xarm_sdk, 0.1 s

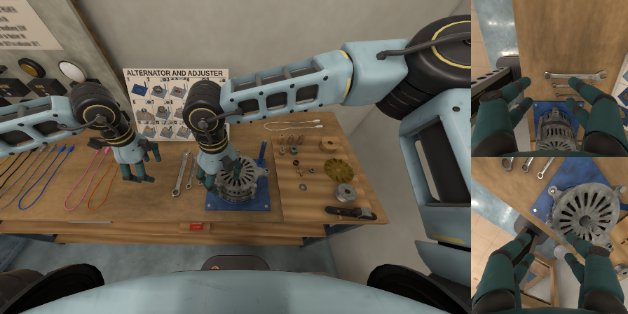R 334 39 185, -7 -5 -100, 64 -76 0, 53, tips 18 -36 135, 19 33 136, -19 33 135, -19 -33 136. L 379 260 164, 1 0 -100, 100 0 1, 55, tips 19 35 132, 19 -36 131, -19 -35 131, -19 35 131. Base. Head 0 54. Camera 126 2 577, 58 0 -81, 0 -100 0
right.set_servo_cartesian([333.7, 39.3, 184.5, -179.7, 5.0, 40.2])
right.set_gripper_position(401)
right.move_thumb(18.4, -35.6, 135.4)
right.move_index(18.6, 33.2, 135.6)
right.move_middle(-18.6, 33.3, 135.4)
right.move_ring(-18.6, -33.4, 135.6)
left.set_servo_cartesian([379.1, 260.0, 163.6, 179.7, 0.1, 89.8])
left.set_gripper_position(417)
left.move_thumb(18.7, 35.5, 131.5)
left.move_index(18.6, -35.6, 131.3)
left.move_middle(-18.6, -35.2, 131.1)
left.move_ring(-18.6, 34.6, 131.1)
base.move(0.0, 0.0, 0.0)
head.move(0.1, 54.4)

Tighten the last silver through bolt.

right.set_gripper_position(850)
right.move_thumb(18.5, -64.9, 131.1)
right.move_index(18.6, 65.5, 131.1)
right.move_middle(-18.6, 65.5, 130.8)
right.move_ring(-18.6, -65.5, 131.0)
left.set_servo_cartesian([379.0, 260.1, 163.6, 179.7, 0.0, 89.8])
left.set_gripper_position(415)
left.move_thumb(18.7, 36.1, 131.4)
left.move_index(18.6, -35.5, 131.4)
left.move_middle(-18.6, -35.1, 131.3)
left.move_ring(-18.6, 34.3, 131.2)
base.move(-0.1, 0.1, 0.0)
head.move(0.0, 54.4)
